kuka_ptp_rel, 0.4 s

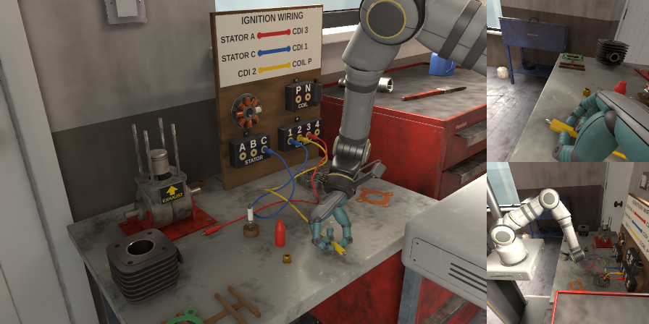R joints -27 58 -24 111 -102 -72 62, 315 154 -1, -58 17 -80, 28 96 0, 1, tips 14 28 89, 16 48 90, 6 37 60. Torso joints 586. Base. Camera -74 629 440, 75 -53 -39, -59 -81 -5

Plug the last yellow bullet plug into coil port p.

PTP_REL {A1 -0.72, A2 -3.02, A3 -0.95, A4 1.79, A5 -1.22, A6 -0.49, A7 1.17}
GRIP(0.0)
SET_thumb({thumb_x 0.7, thumb_y -3.7, thumb_z 2.8})
SET_index({index_x -0.3, index_y 2.5, index_z 2.6})
SET_middle({middle_x -0.1, middle_y 0.1, middle_z -3.0})
